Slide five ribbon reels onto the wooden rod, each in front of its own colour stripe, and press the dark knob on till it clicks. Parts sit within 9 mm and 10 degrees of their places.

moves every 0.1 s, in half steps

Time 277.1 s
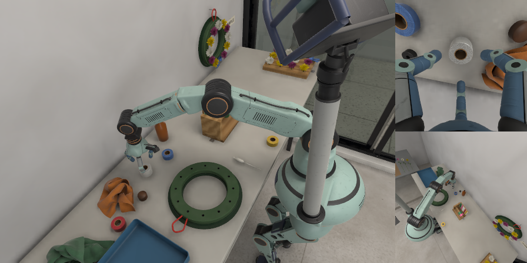C544 R420717431494600506427500432075t500455646i539522646m461522647e507631421

hold
hold
R500506500
R501518501
R500534503
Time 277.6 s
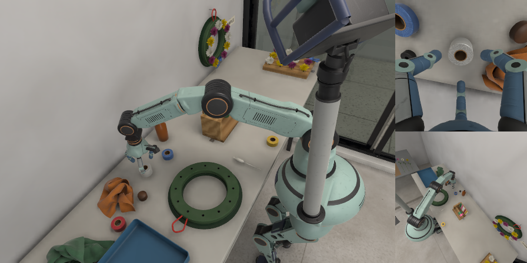C544 R420719431494600506427500432075t500455646i539522646m461522647e507632422

R500546503
R501546501
R500536500t500505500i496498500m504498500
R500526500
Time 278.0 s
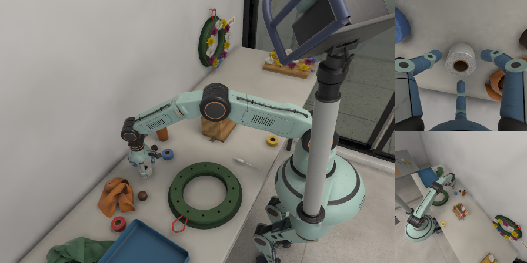C544 R420728431494600506427500432074t500455646i539522646m461522647e505636422

R500520500t500505500i496498500m504498500
R500510500t500505500i496498500m504498500
Rt500505500i496498500m504498500
Rt500505500i496498500m504498500
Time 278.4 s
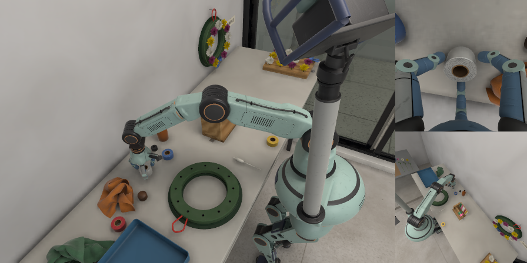C544 R420731431494600506427500432062t500462646i534520647m466520647e505637422

Rt500505500i496498500m504497500
Rt500505500i496497500m504497500
Rt500505500i496497500m504497500
Rt500505500i496497500m505498500
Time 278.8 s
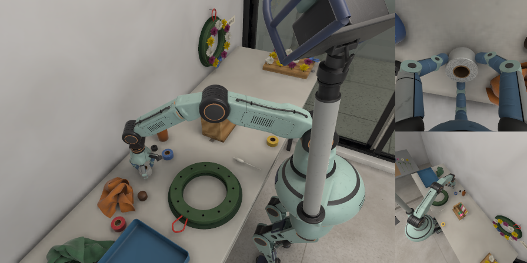C544 R420731431494600506427500432053t500467647i531518647m469517647e505637422

Rt500503499i495498499m505498499
Rt500509497i487493496m513493496
Rt500515494i480488491m520488491
R500498500t500516494i478488491m521487491
